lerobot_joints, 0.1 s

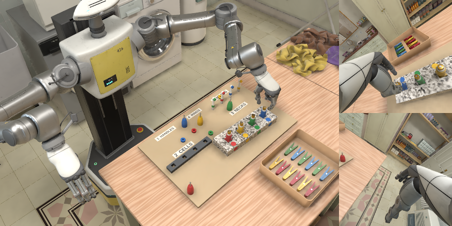R joints 47 96 -19 100 -95 81 -149, 553 -453 250, 0 0 -100, 99 -17 0, 104, tips 9 -10 133, 25 112 135, 7 113 135, -11 113 131. L joints 76 70 -68 104 64 -68 59, 730 312 129, -1 1 -100, -100 -4 1, 20, tips 14 -25 134, 16 -76 136, 7 -47 76, -11 -44 69. Torso joints 620. Base. Camera 1128 -572 1076, -51 45 -73, 70 71 -6
{"right_j1.pos": 46.6, "right_j2.pos": 95.7, "right_j3.pos": -19.0, "right_j4.pos": 100.3, "right_j5.pos": -94.8, "right_j6.pos": 81.3, "right_j7.pos": -149.1, "right_grip.pos": 100, "right_thumb_x.pos": 8.8, "right_thumb_y.pos": -10.0, "right_thumb_z.pos": 133.1, "right_index_x.pos": 24.9, "right_index_y.pos": 112.2, "right_index_z.pos": 134.9, "right_middle_x.pos": 6.5, "right_middle_y.pos": 112.7, "right_middle_z.pos": 135.3, "right_ring_x.pos": -11.4, "right_ring_y.pos": 113.1, "right_ring_z.pos": 131.3, "left_j1.pos": 75.7, "left_j2.pos": 69.7, "left_j3.pos": -68.3, "left_j4.pos": 104.4, "left_j5.pos": 64.1, "left_j6.pos": -68.3, "left_j7.pos": 59.1, "left_grip.pos": 19, "left_thumb_x.pos": 14.4, "left_thumb_y.pos": -25.3, "left_thumb_z.pos": 134.0, "left_index_x.pos": 16.0, "left_index_y.pos": -76.4, "left_index_z.pos": 136.0, "left_middle_x.pos": 6.7, "left_middle_y.pos": -46.8, "left_middle_z.pos": 76.1, "left_ring_x.pos": -10.7, "left_ring_y.pos": -43.9, "left_ring_z.pos": 69.0, "t1.pos": 619.7, "forward.pos": 0.0, "left.pos": 0.0, "turn_left.pos": 0.0}

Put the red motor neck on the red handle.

{"right_j1.pos": 46.7, "right_j2.pos": 95.6, "right_j3.pos": -19.1, "right_j4.pos": 100.3, "right_j5.pos": -94.8, "right_j6.pos": 81.3, "right_j7.pos": -149.1, "right_grip.pos": 100, "right_thumb_x.pos": 8.8, "right_thumb_y.pos": -9.9, "right_thumb_z.pos": 133.1, "right_index_x.pos": 24.9, "right_index_y.pos": 112.2, "right_index_z.pos": 134.9, "right_middle_x.pos": 6.5, "right_middle_y.pos": 112.7, "right_middle_z.pos": 135.4, "right_ring_x.pos": -11.4, "right_ring_y.pos": 113.0, "right_ring_z.pos": 131.4, "left_j1.pos": 77.9, "left_j2.pos": 65.3, "left_j3.pos": -68.2, "left_j4.pos": 105.3, "left_j5.pos": 62.8, "left_j6.pos": -72.4, "left_j7.pos": 63.4, "left_grip.pos": 20, "left_thumb_x.pos": 14.2, "left_thumb_y.pos": -24.8, "left_thumb_z.pos": 134.1, "left_index_x.pos": 15.9, "left_index_y.pos": -76.2, "left_index_z.pos": 135.9, "left_middle_x.pos": 6.3, "left_middle_y.pos": -47.3, "left_middle_z.pos": 79.8, "left_ring_x.pos": -10.7, "left_ring_y.pos": -43.7, "left_ring_z.pos": 70.7, "t1.pos": 619.6, "forward.pos": 0.0, "left.pos": -0.1, "turn_left.pos": 0.0}
